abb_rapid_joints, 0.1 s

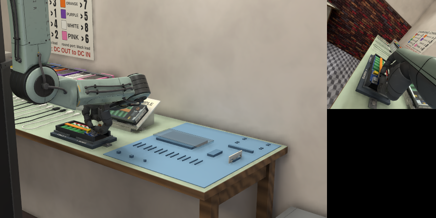R joints -57 -7 92 57 -89 -95, 77 354 40, -30 17 -94, -81 48 34, 1, tips 18 43 127, 24 72 132, 8 54 75, -14 52 67. Torso joints 800. Camera 739 -1201 596, -25 93 -28, 96 26 0
MoveAbsJ [-57.4,-6.9,91.5,56.8,-89.0,-95.3], vmax, fine, tool0;
g_MoveTo 0.8;
Set_thumb [17.8,43.1,127.3];
Set_index [24.2,72.0,132.2];
Set_middle [8.2,54.0,75.3];
Set_ring [-13.9,51.9,67.3];
Set_torso [800.2];

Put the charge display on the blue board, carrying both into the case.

MoveAbsJ [-57.4,-5.5,89.4,56.4,-89.9,-93.9], vmax, fine, tool0;
g_MoveTo 0.0;
Set_thumb [22.3,60.4,118.2];
Set_index [28.1,53.8,120.9];
Set_middle [8.2,54.0,75.2];
Set_ring [-13.8,51.9,67.2];
